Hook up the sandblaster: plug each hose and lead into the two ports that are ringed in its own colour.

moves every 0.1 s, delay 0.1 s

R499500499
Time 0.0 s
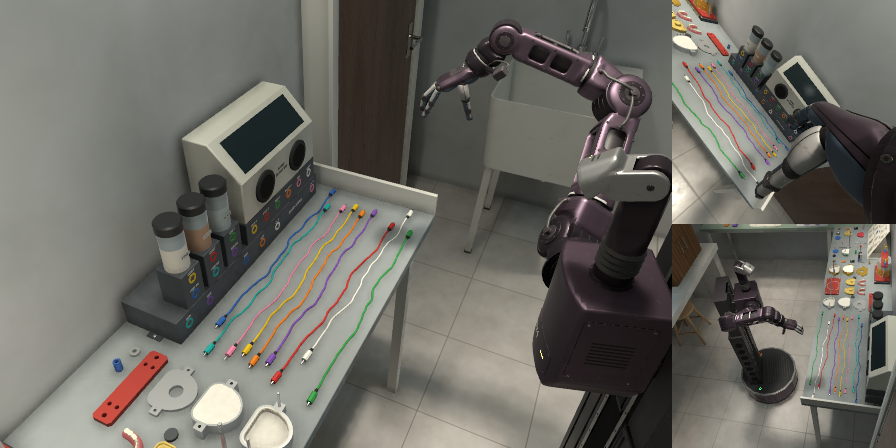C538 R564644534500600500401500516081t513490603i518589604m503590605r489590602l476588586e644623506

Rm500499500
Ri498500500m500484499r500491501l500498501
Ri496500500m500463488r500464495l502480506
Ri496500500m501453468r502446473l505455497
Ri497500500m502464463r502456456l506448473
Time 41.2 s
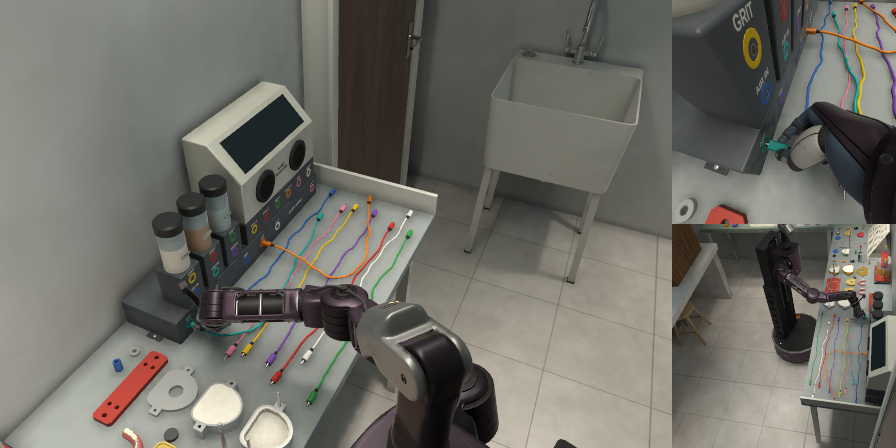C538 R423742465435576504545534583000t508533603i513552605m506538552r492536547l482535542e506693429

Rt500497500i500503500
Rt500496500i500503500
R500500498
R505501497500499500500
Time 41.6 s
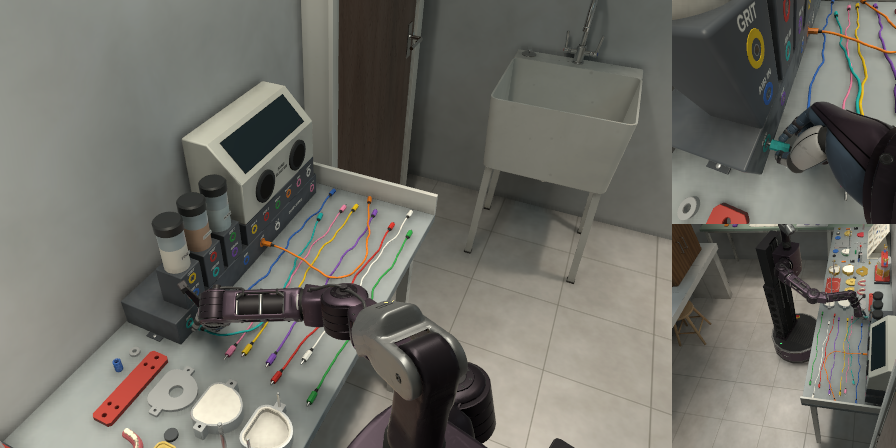C538 R423742465434575504544534583004t508531603i513556606m506538552r491536547l482535542e507693430

R509501496500498500500i500500499e511498507
R510502496500497500500
R510502497t502496501i500498500m500499504r500500501l500499501
R506501497500499500500t503496501i500499500m500498506r500497503l500498505
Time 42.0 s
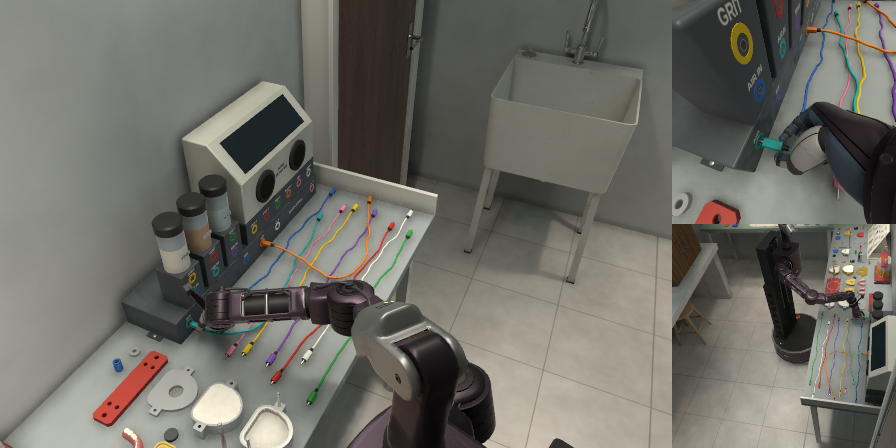C538 R426743464434575502542534584006t508529603i513556605m506538552r492536547l482535542e511693432

Rt504496501m500499507r500499504l500499504
Rt503497501m500500506r500497504
Rr500499505l501499502
Rl501499503
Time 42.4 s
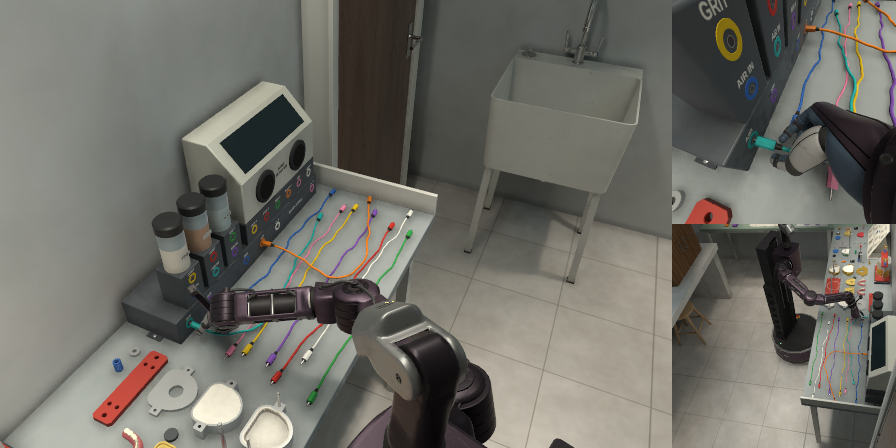C538 R427744464434575501541535584009t511524604i513556605m506536559r492534551l481534546e512693433

Rm499500502r500501503
R500499499r500500501
Rr500500501l500500501
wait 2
R501500499t501505500i500497500
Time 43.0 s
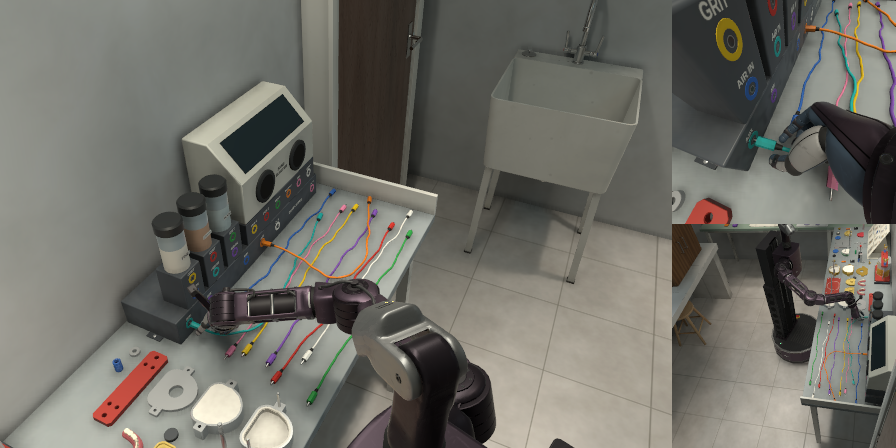C538 R427744464434575501541535584010t512523604i513556605m505536562r492533555l482532550e512693433

R501500500
R501500500
Rt500504500i500497500
Rt500504500i500497500
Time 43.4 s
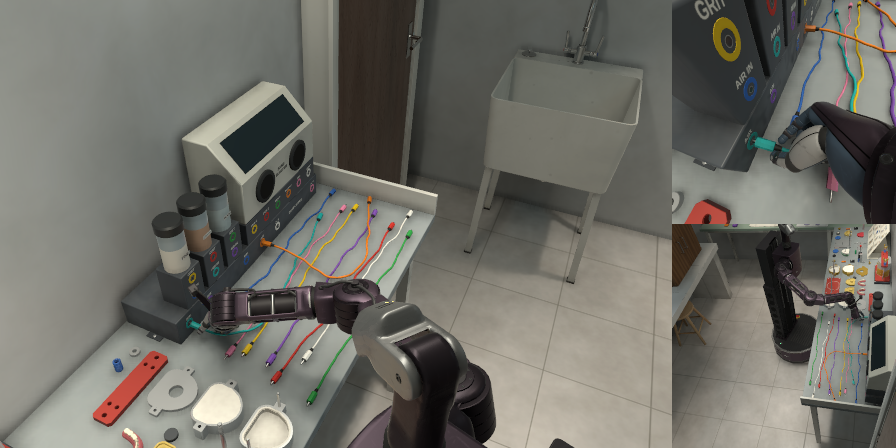C538 R427744464434575501541535584004t513528604i513553605m505536562r492533556l482532550e513693433

Ri500497500
Rt500504500i500496500
Rt500499500i500496500
R500497498t500499500
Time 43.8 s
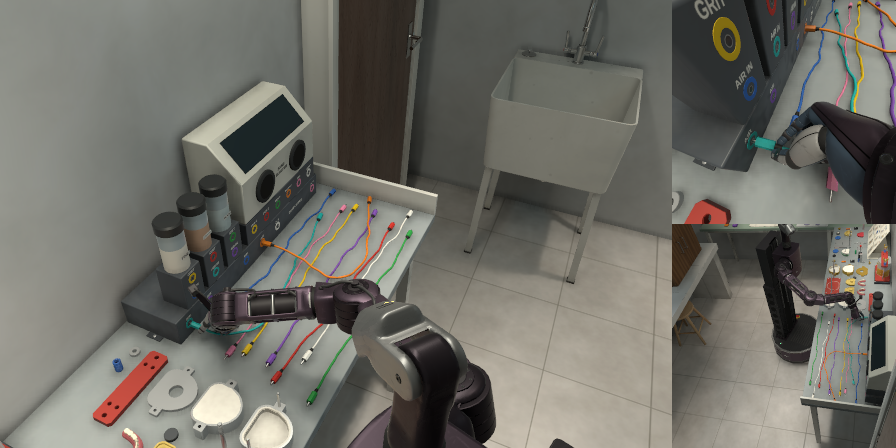C538 R427744464434575501541535584000t513531605i513550605m505536563r492533556l482532550e513693433

R499496498t500504499
R497497499t501508498i501495498m500500498r500500498l500501498
R496498499m501500497l501500498
R496498499t501508498i501492497r500500497l501500498
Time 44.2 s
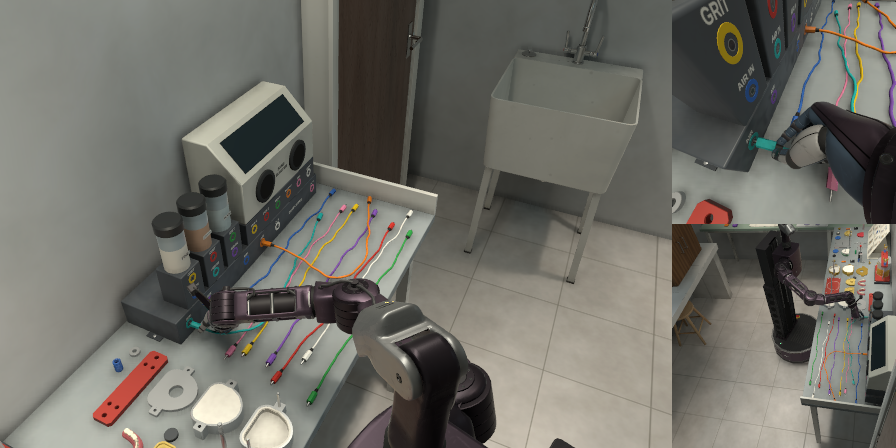C538 R427743464434575501541535584000t512532604i513549605m505536562r492533555l482533549e512693433

R494499499t502508498i502490497m500500497l501500498
R493499499i502489496m500500497r500500498
R492499499t503510496r500500498l500500498
R490499499t503511496i502487495m500500497r500500498l500500498
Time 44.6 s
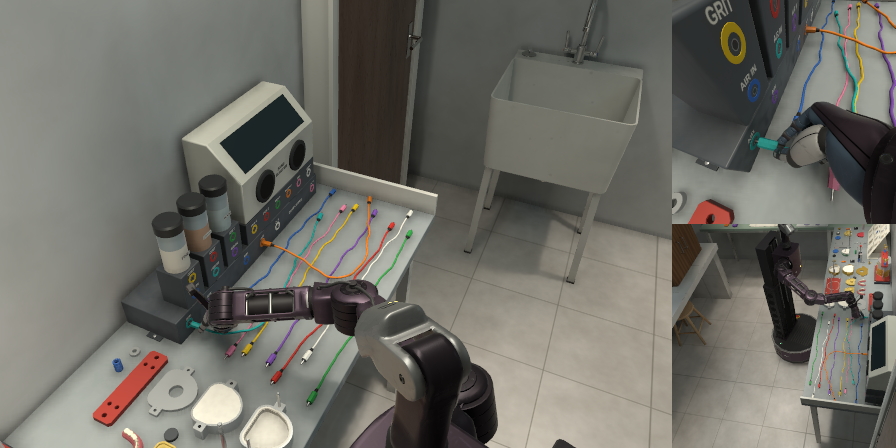C538 R427743464434576502542534584000t510534604i513550605m505537558r492533552l483533547e511693432

R489499498r500500498
Rm500500497r500500498l500501498
hold
hold
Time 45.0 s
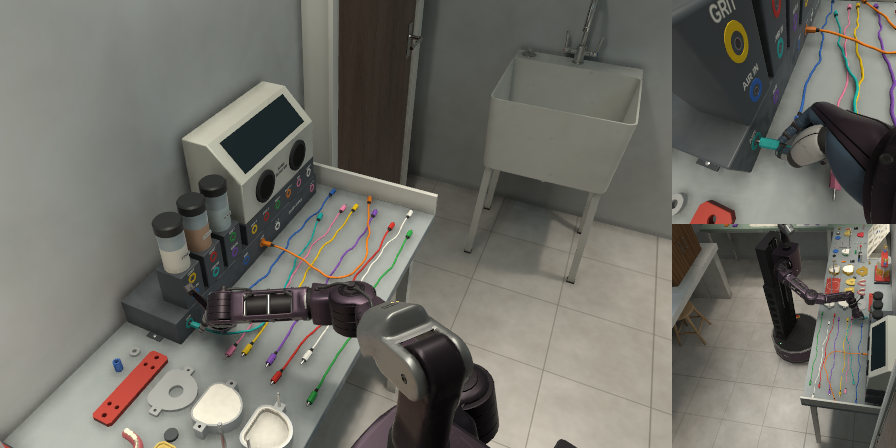C538 R426743464435576502542534584000t509536603i513552606m506537555r492533549l482534544e510693431

R490496497t505515494i504478492m500501499r500501499l500501499
R489495496t506521490i505472487m500501499
R487495496t506521489i506471486
R485496496t506519490r500501499
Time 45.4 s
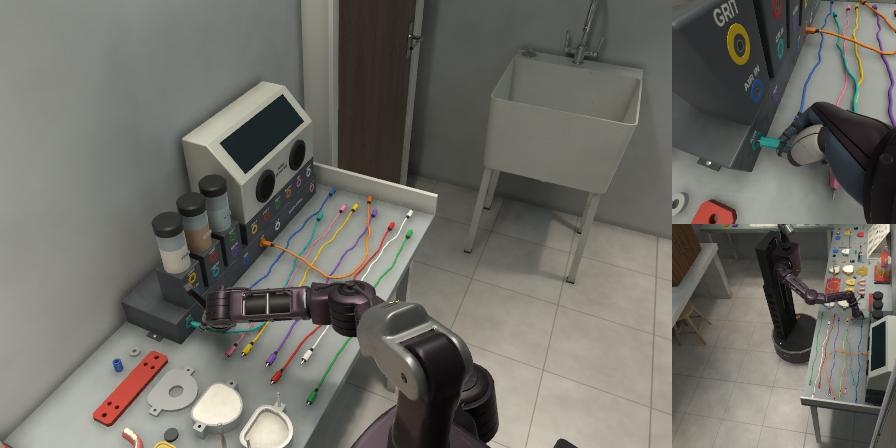C538 R426743464435576502543534584000t509539602i512554606m506538553r492534548l482535543e509693431

R483496496m500500499
R482497497
R482498497r499501499
hold
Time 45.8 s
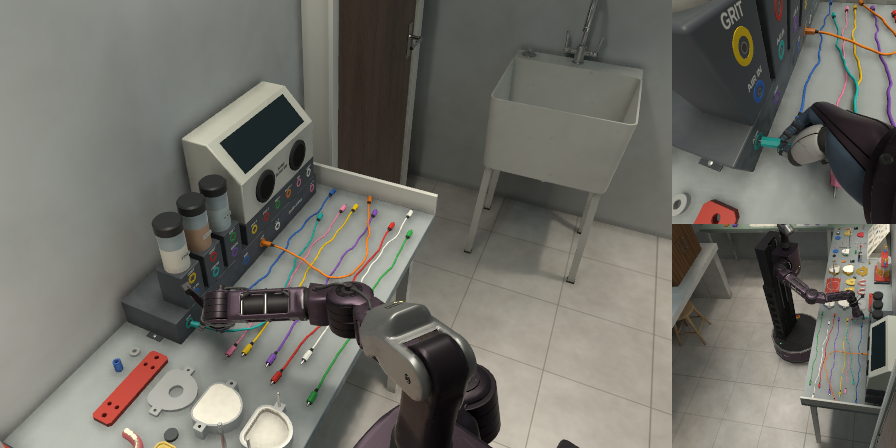C538 R425742464436576503544534583000t509541601i512555606m506538553r492535548l482535543e508692430

R483498497
hold
Rt507518490i507466484r500501500
R482497495i507465484
R481497494t507519489i507465483
R479497494
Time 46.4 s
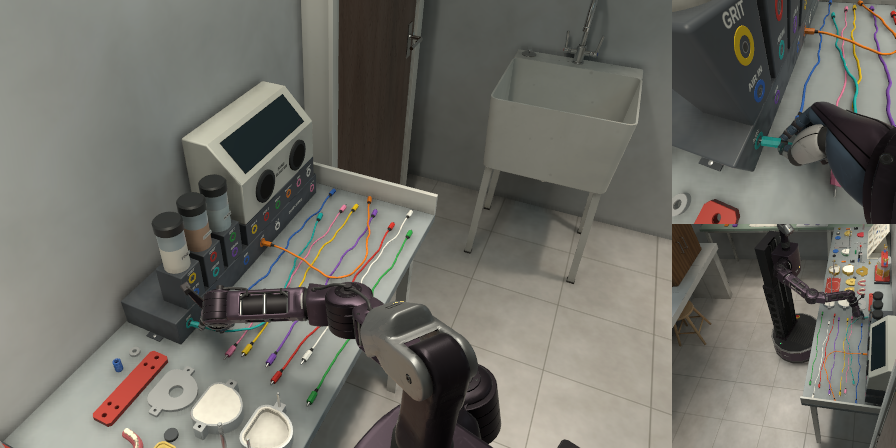C538 R425742464436577503544534583000t509542601i512556606m506538553r491536547l482535543e507692430

R479496495
hold
hold
R483498499
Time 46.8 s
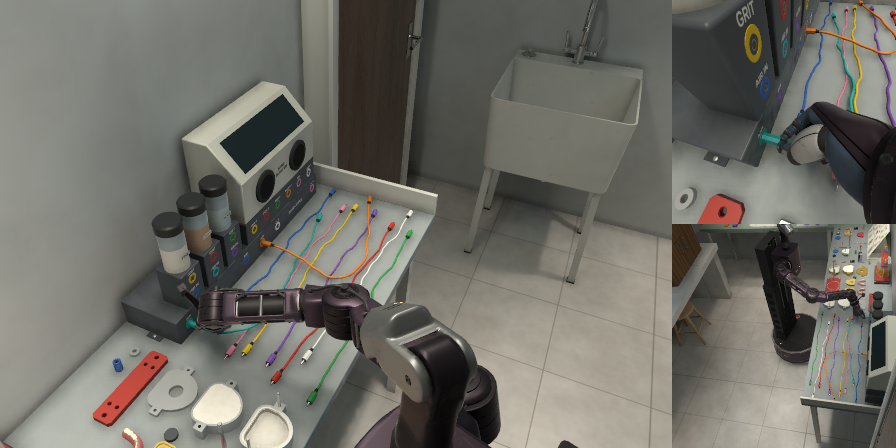C538 R424742463436577503544534583000t511542601i512557607m506538553r491536547l482535543e506692429

Rt504517490
R486498499t503509495i505471489m500500502r500499501l500500501
R491497499t502494501i503486496m500499506r500498505l501499504
R499493498t501483503i501497498m500500506r500499505l500499504
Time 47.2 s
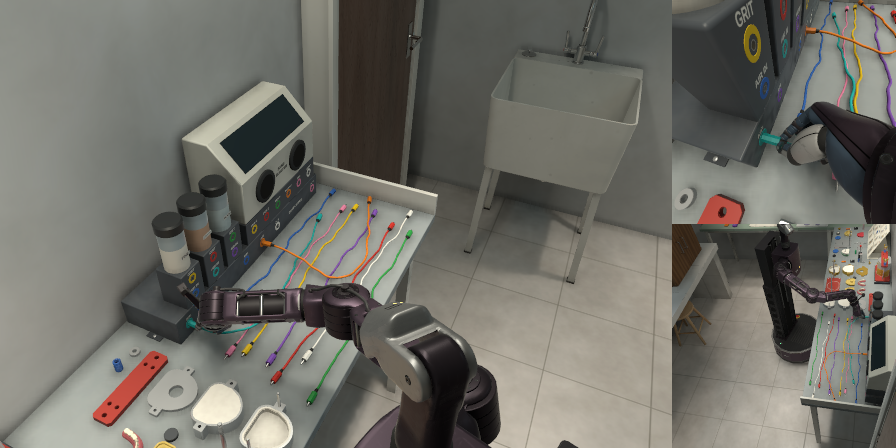C538 R424742463436577503544534583000t512541601i512557607m506537553r491536548l482535544e506692429

R507487498501496502500t501481504i501498499m500499507r500499504l501498505
R515479497502494500500t500485503i501497499
R522476497502491498500t500494501i501496499r500500502e527485517
R522478498503487497500i500499500m500500502r500500502l500500501
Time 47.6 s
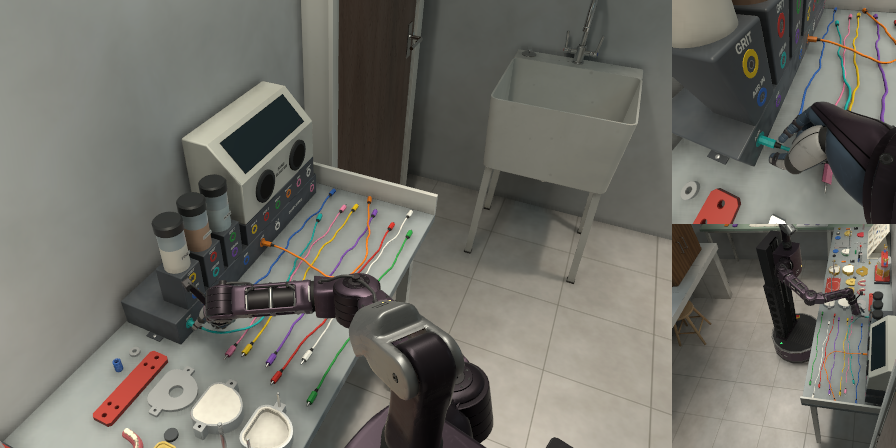C538 R428736462435576500538533586010t513523605i513555605m506536561r492534553l482532549e513691434

R518481498504484495500
R514484497504483495500l500500501
R512487498504483495500r500500501
R510489499504483495500
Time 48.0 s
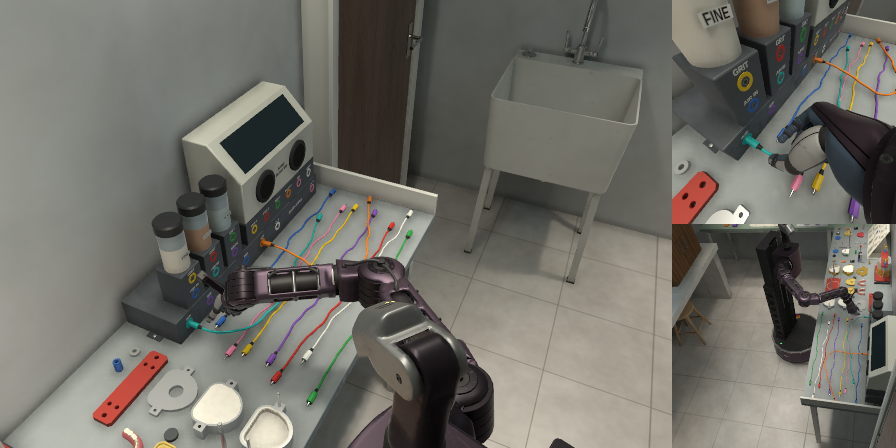C538 R436729461442581490519526595010t513523605i513555606m506536562r492534555l482532550e524685439

R509490501505484495500
R508492502505483495500
R507495504505483495500
R505496505505484496500
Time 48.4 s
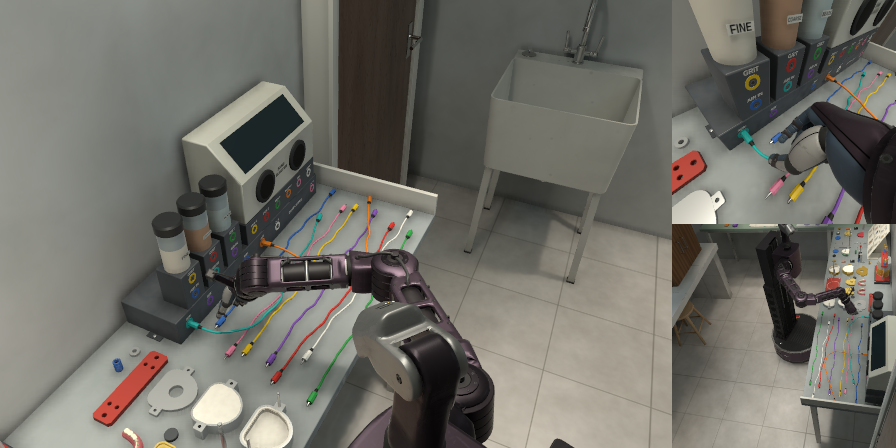C538 R440725462452586482496518598010t513523605i513555606m506536562r492534555l482532550e530682441

R504497506505484496500
R503499506505483496500e503494502
R502500507505483496500
R501500508506484496500
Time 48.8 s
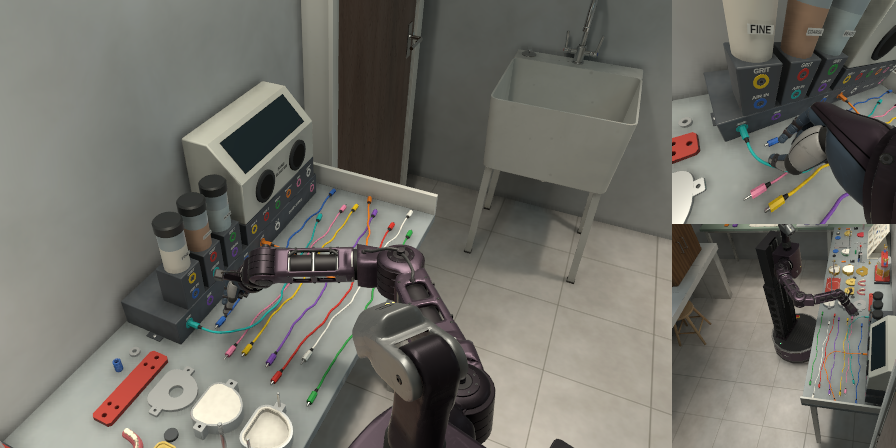C538 R442725465462590478473512596010t513523605i513555606m506536562r492534555l482532550e532680442

R501501508506484496500
R500503508506483496500
R500504509506483496500
R499506508506484497500
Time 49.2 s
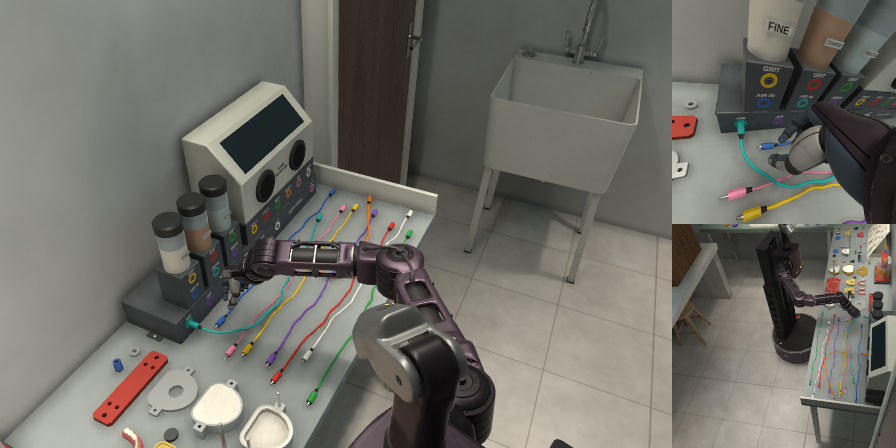C538 R442726469473594478451506587010t513523605i513555606m506536563r492534555l482532550e532679442

R498507507506484497500
R497508506507484496500
R496509506507484496500
R495511506507484496500
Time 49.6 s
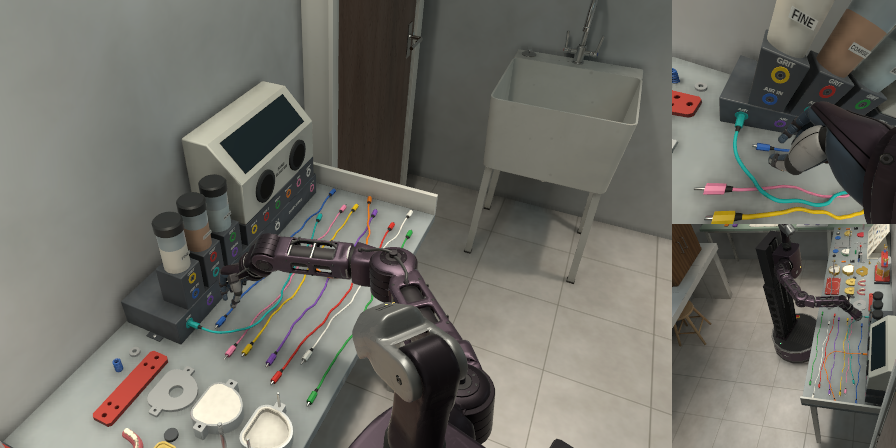C538 R442730473483597481432502573010t513523605i513555606m506536563r492534555l482532550e529681441

R493513505508484496500
R493514503507485496500
R493514502506488496500
R494512501506490497500
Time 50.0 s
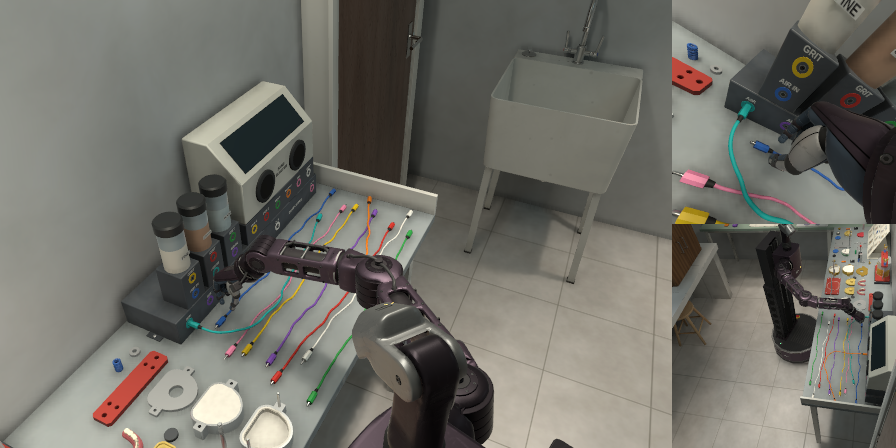C538 R439736476493599488417501556010t513523605i513555606m506536563r492534555l482532550e523684439

R495509500505492498500
R497506500503495499500
R498503499502498499500
R499501498
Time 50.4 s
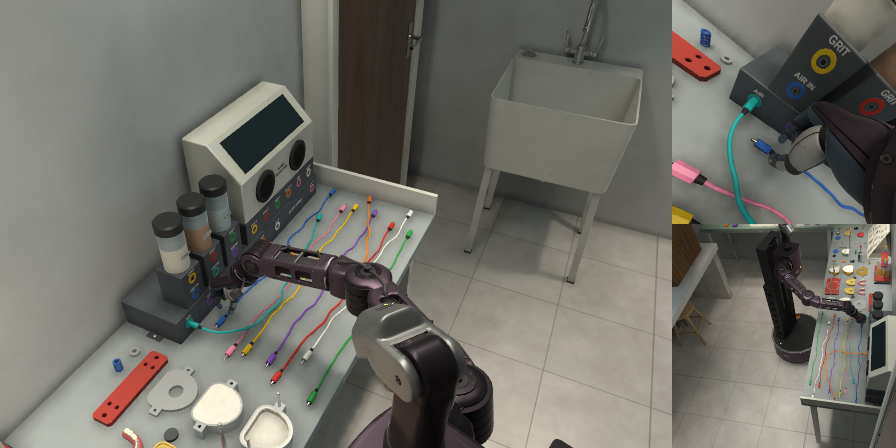C538 R437740477496600493412500547010t513523605i513555606m506536563r492534555l482532550e518687437

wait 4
R500499499
hold
hold
R499503499500499500500
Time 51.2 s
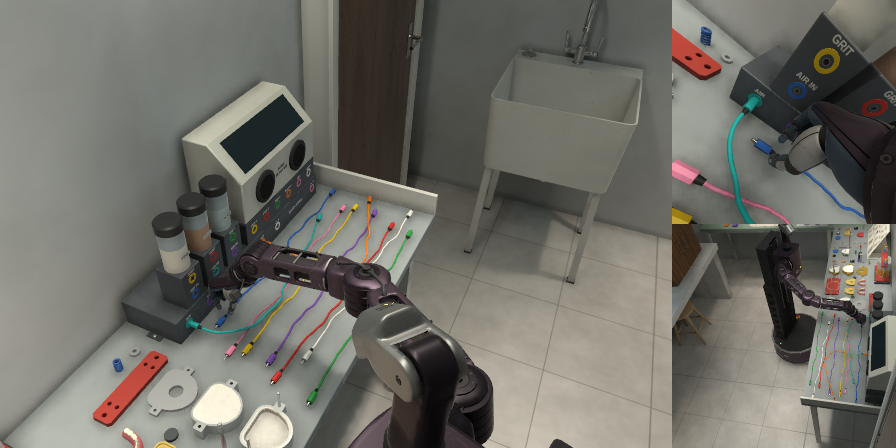C538 R437740477497600494412500547010t513523605i513555606m506536563r492534555l482532550e517687437

R497508499500498500500
R495513499500498500500
R494515499500498500500
R497514499
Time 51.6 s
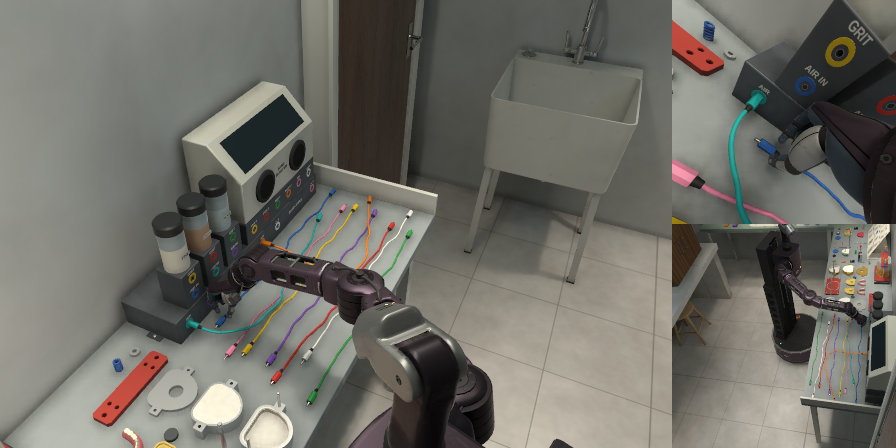C538 R436745477497600494411500545010t513523605i513555606m506536563r492534555l482532550e514689435

R499512498
R500508498
R500505499
hold
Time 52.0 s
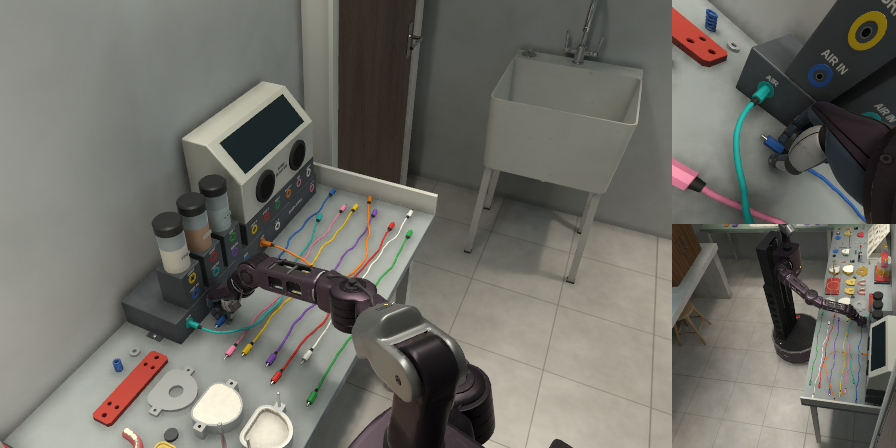C538 R435750477497600494410500544009t513523605i513554605m506536563r492534555l482532550e510692432

hold
Ri500501500
Ri499501500
Rt500505500i500496500
hold
Rt500505500i501495500
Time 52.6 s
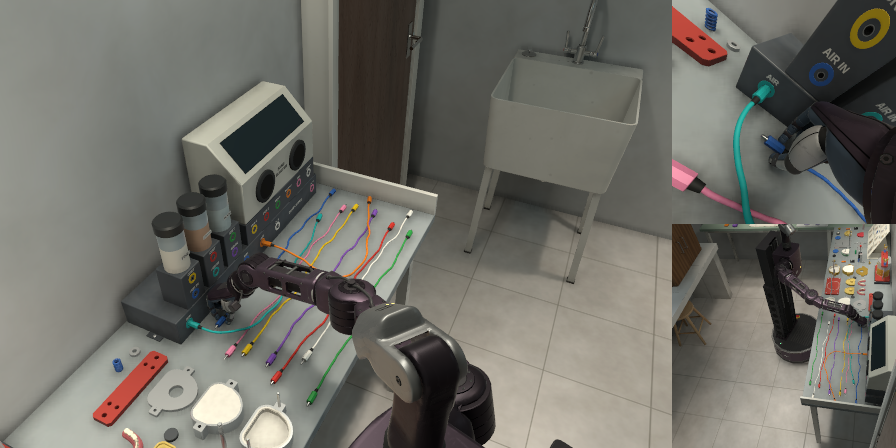C538 R435750477497600494410500545007t513525605i513553606m506536563r492534555l482532550e510692432

Rt500505500i501494500
Rt500502499i500497499
Rt501512496i502488496m500500499r500500499l500501499
Rt502522490i504478489m500500497r500500497l501500498
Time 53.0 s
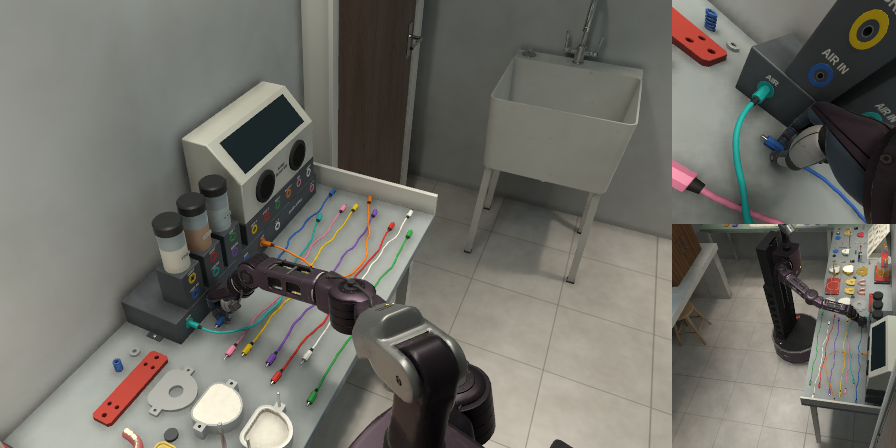C538 R435750477497600494410500545003t513528605i513551606m506536563r492534555l482532550e510692432

Rt504529486i506472485
Rm500500497l501500498
Rm500500497r500500498l501500498
Rr500500498
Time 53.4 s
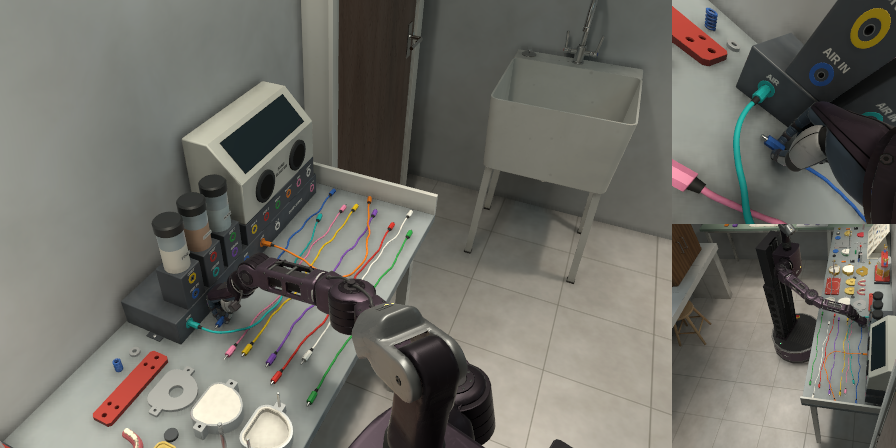C538 R435750477497600494410500545001t513530604i513550605m506536559r492534553l483533548e510692432

Rm500500497r500500498l500500498
hold
Rm500500497r500500498l500500498
R501496499
R502491499e505492504
R503483499m500501498r500501498l500501499
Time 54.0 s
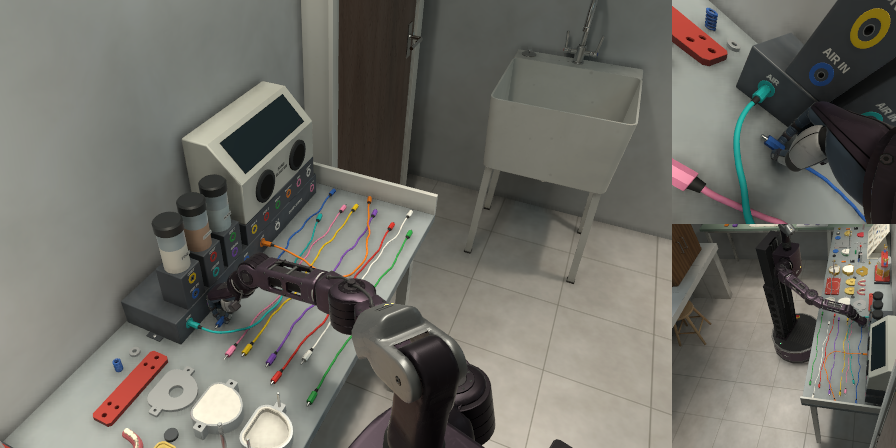C538 R435749477497600494410500544001t513530604i513550605m506537555r492534549l482533545e510692432

R504476497500499500500
R508472492500497500500
R513471486500495500500
R520478475500491500500
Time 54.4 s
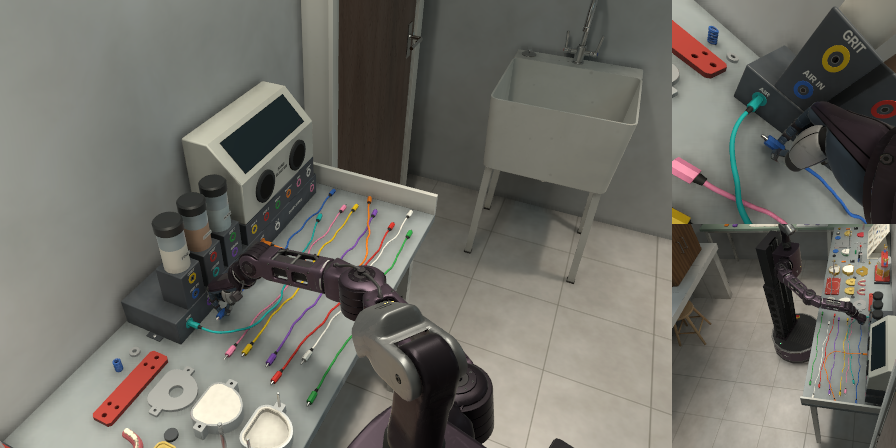C538 R437741476497600494410500543001t513530604i513550605m506538553r492535548l482534544e517686437

R524487465500487500500r500501499l500501499
R526495461500486500500e541495509
R526499460499486500500e536497506
R525506461499486500500e533502503
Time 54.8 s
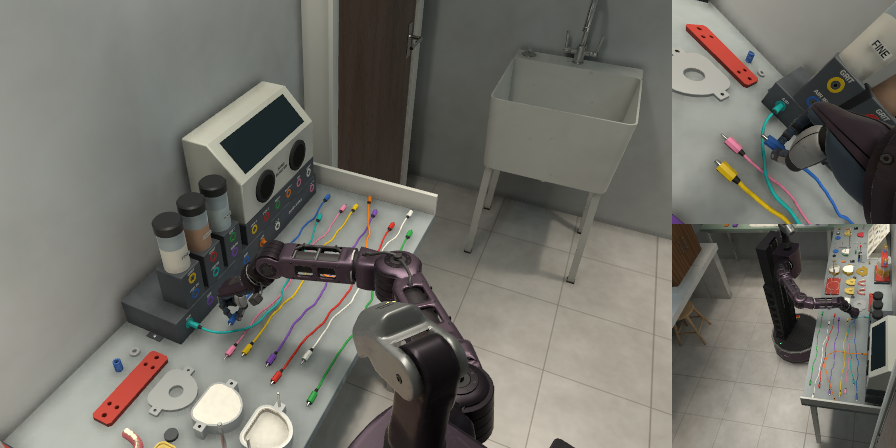C538 R447734463498600494404500528001t513530604i513550605m506538553r492535547l482534543e533683442

R523513464499487500500e527505501
R516522473500491500500e516507500
R509527483e507509499
R504526490e502512498
